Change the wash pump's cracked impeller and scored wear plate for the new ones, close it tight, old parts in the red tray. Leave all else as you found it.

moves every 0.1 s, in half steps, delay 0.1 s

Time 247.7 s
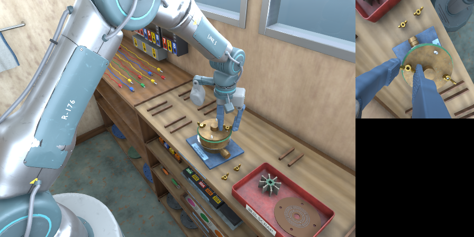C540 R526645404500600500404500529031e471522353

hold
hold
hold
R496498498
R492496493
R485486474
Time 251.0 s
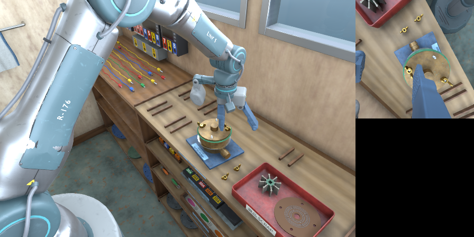C540 R527643403500600500404500528090e470520351

R538498526
R546496494
R532496462
R507498444
R485496436
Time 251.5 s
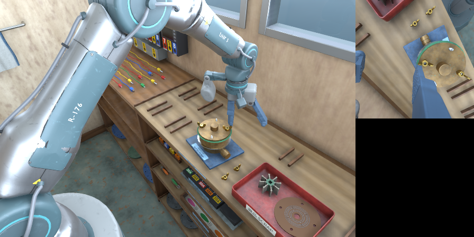C540 R535643402500600500404500528090e475524352

R473496440
R460498465
R453498496
R466500509
hold
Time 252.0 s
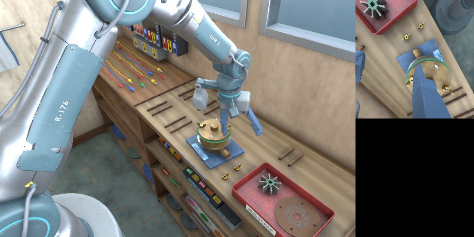C540 R527643396500600500404500528090e471518348

hold
R499496498
R498496504
R500496526
R506498549
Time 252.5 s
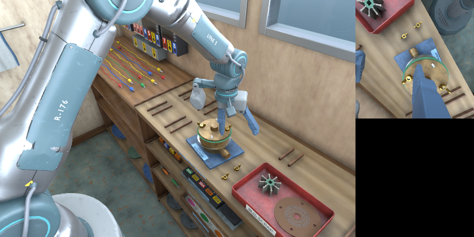C540 R526643397500600500404500528090e470518348

R517498563
R523500555
R535498526
R546496494
R530496464
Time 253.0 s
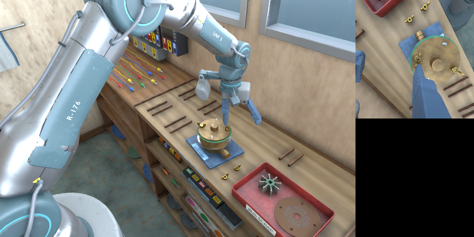C540 R532643408500600499404500528090e473525355

R507498444
R485498436
R473498440
R458498467
R450498501
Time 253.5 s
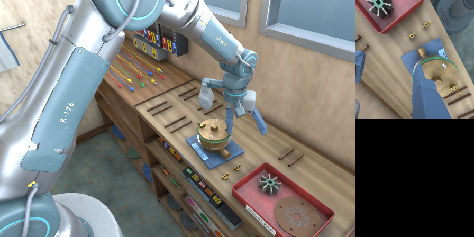C540 R531643395500600500404500528090e473520348

R469498535
R491498553
R513498561
R523498558
R537498527
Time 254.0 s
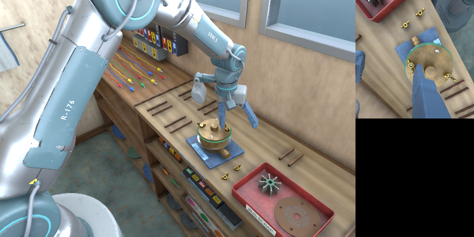C540 R528643406500600500404500528090e471522353

R545498493
R533498461
R507498444
R480496436
R467496439
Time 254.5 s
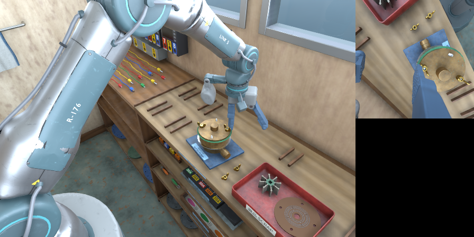C540 R534644401500600500404500528090e475524352

R465498462
R472498494
R474500515
R475498523
R482498519
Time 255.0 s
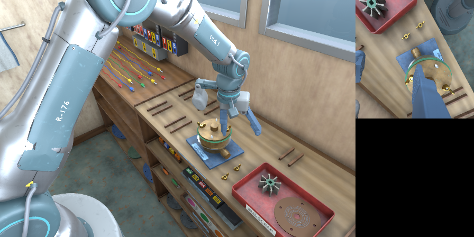C540 R527644397500600500404500528090e471519349

R494496512
R501498507
R502498509
hold
hold
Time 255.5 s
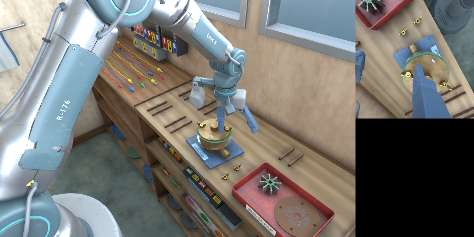C540 R526643399500600500404500528090e470519350

hold
R502498509
R504498512
R503498513
R503498513
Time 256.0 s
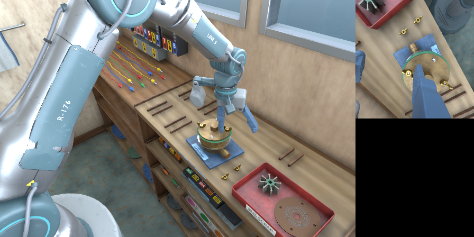C540 R526643400500600499404500528090e471520351

R503498513
hold
hold
R500498500
R498496491
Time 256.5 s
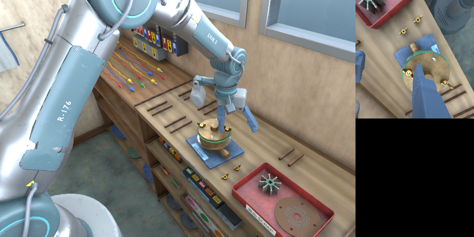C540 R526644400500600499404500528090e471520351

R497484490
R497470487
R502466473500488500500
R507474454500474500500
R511488430500458500500
